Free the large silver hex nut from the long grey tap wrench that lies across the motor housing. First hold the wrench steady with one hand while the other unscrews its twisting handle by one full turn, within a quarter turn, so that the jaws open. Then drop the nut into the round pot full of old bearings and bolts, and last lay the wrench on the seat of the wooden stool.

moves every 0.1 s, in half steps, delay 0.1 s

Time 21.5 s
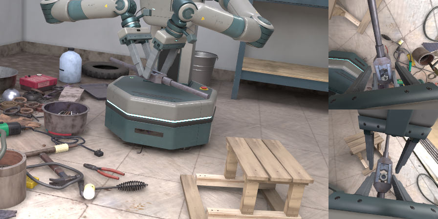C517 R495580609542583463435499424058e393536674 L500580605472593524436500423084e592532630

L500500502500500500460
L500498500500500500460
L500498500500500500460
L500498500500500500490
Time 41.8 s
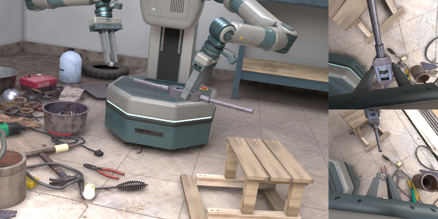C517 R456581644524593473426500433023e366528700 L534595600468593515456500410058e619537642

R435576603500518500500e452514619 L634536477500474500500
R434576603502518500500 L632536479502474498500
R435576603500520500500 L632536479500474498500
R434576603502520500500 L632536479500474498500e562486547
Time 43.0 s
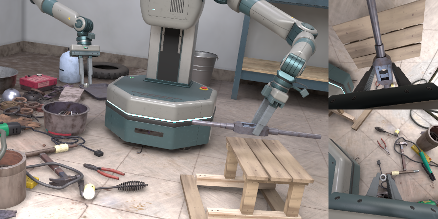C517 R424619693514594468408500460023e349525757 L596619589466594502498501400058e648536665

R433576605502520502500 L565564491498488500500
R435578605500520500500 L547552492
R433578605500520500500 L532538497500494500500
R434580603500518500500 L520520498
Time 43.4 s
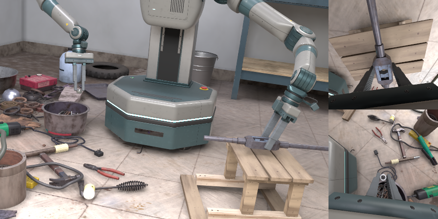C517 R414631709510594467405500470023e349519767 L607631587466594499504501400058e647540667

R436582599502516500500
R438588591502512500500
R441592586
R448592574500504500500
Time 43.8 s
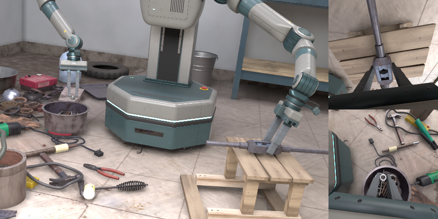C517 R403645724508594467402500478023e349517772 L609633587466594499505501400058e646542667

R453588564
R464574551
R471556540
R482534525
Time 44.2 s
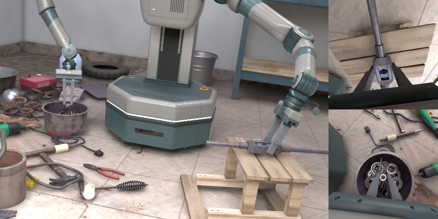C517 R396659734507594466402500479023e351522774 L609633587466594499505501400058e646542667

hold
hold
hold
hold
hold
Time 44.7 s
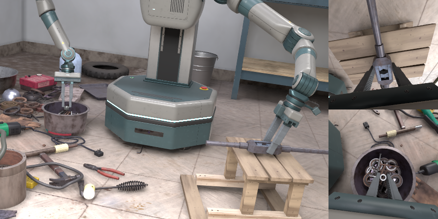C517 R394662736507594467402500479023e351525775 L608633587466594499505501400058e646542667

hold
hold
R500500498
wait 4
R500500502500500500527
hold
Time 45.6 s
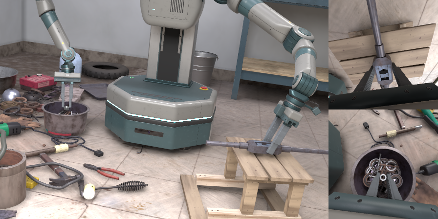C517 R394662736507594467402500479023e351525775 L608633587466594499505501400058e646542667

hold
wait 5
L500492500
L500496500
L500502500
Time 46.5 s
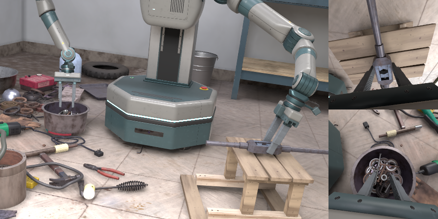C517 R394662736507594467402500479050e351525775 L609633587466594499505501400058e646542667

L500504500
L500504500
L500504500
L500504500e496498498
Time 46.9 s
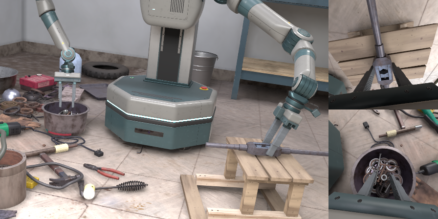C517 R394662736507594467402500479050e351525775 L608635587466594499505501400058e645543666

L500506500
L500506500
L500506500
L500506502
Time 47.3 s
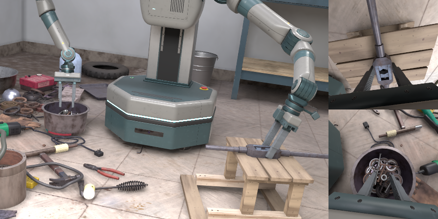C517 R394662736507594467402500479050e351525775 L608638587466594499505501400058e644543666

L500512502
L500498500500500500500
L500498502
hold
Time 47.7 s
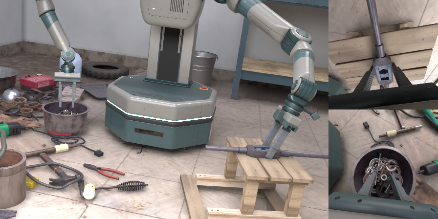C517 R394662736507594467402500479050e352525775 L608638587466594498505500400058e644543666

hold
hold
hold
R498478494500500500503
R497456486500500500510 L500498502502500500527
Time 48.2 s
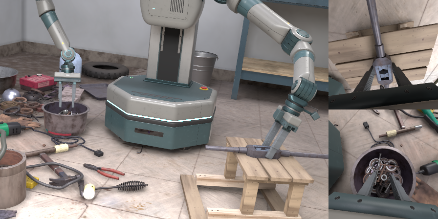C517 R394662736507594467402500479051e351525775 L608638587466594498505500400058e644543666

R494424473
R493402465500500500507 L502496502500500500515
R491388461 L506482502
R493388461500500500503 L510462503500500500503
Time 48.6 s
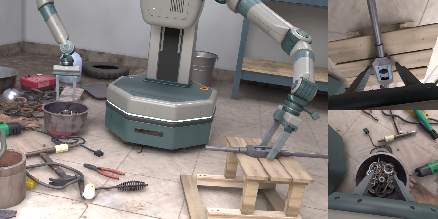C517 R393651732507594467402500480067e350517775 L608638587466594499505501400087e644543666

R493406467 L516432501
R496430476 L520412502500500500504
R497458486 L520400500
L520402502
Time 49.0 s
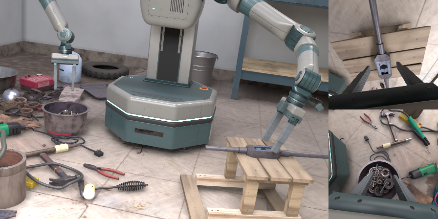C517 R392636727507594467402500480070e348503775 L611628587466594499505501400094e647539667

L516418501
L514438501
R500498500 L508462501
L504480500
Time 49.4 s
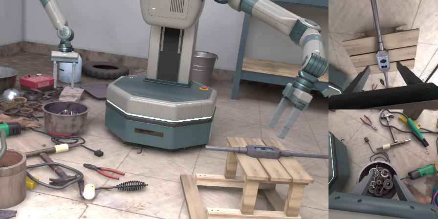C517 R392635726507594467402500480070e348501776 L613615587466594498505500400094e652533669

L500492502
hold
hold
hold
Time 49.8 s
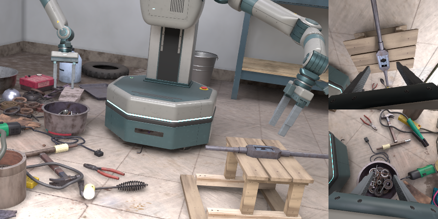C517 R392635726507594467402500480070e348501776 L614614587466594499505501400094e653532669

hold
hold
hold
hold
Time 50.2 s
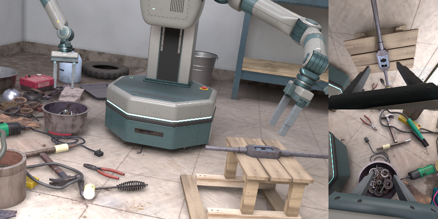C517 R392635726507594467402500480070e348501776 L614614587466594499505501400094e653532669

hold
hold
hold
hold
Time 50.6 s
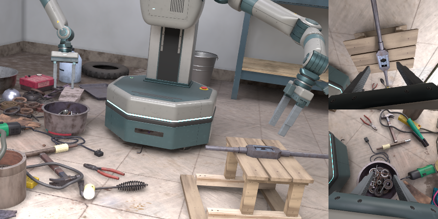C517 R392635726507594467402500480070e348501776 L614614587466594499505501400094e653532669

done
